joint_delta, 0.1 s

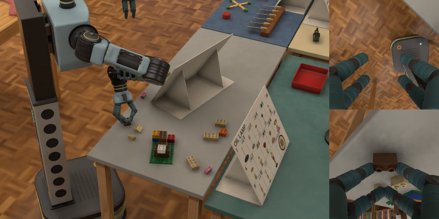R joints 73 32 -128 129 -124 95 -70, 218 -214 32, 0 -50 -86, 100 1 0, 25, tips 19 -19 130, 19 22 131, -19 5 125, -19 -5 125. L joints 116 67 -103 122 -76 95 -46, 392 251 311, 0 0 -100, -18 -98 0, 44, tips 18 30 131, 19 -30 131, -19 -30 131, -19 30 131. Torso joints 721. Base. Camera -277 -1874 1429, 30 73 -61, 93 -37 1

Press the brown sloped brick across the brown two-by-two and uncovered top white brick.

R537554497540509505491485t500526488i500461478m500480488r500520488 L500500500500500500501501i500500500m500500500r500500500 B500500500
